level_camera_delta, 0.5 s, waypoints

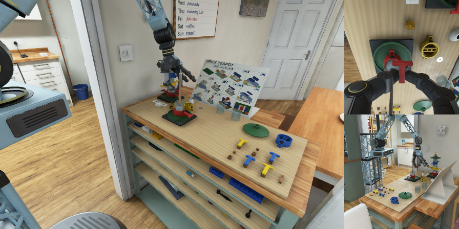R 23 305 853, 22 97 -11, 72 -8 69, 7, tips 0 -15 176, 30 124 157, 0 15 176, -30 124 157. Camera 471, 0 48 88, 100 -1 0

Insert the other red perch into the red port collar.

R482524490502493502493t500508497i500500501m500487495r500500500
